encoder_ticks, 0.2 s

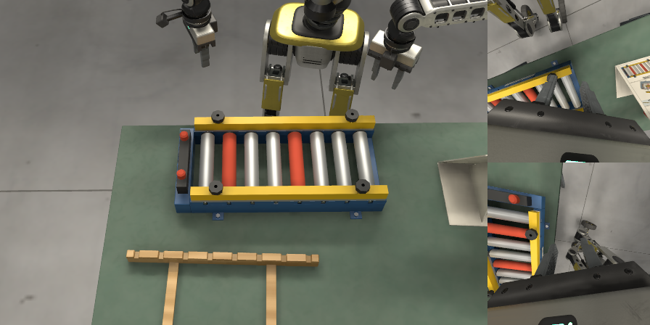R joints 118 77 -100 132 -73 99 112, 301 -285 231, 0 0 -100, -83 -56 0, 45. L joints 127 56 -109 133 -67 86 -130, 301 189 232, 0 0 -100, 39 92 0, 45. Torso joints 417. Base. Camera 1223 9 1204, -53 -11 -84, -18 98 -1
3394,2930,916,3553,1216,3177,3321,45,3490,2689,811,3565,1286,3024,571,45,417,0,0,2048

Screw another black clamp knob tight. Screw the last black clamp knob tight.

done
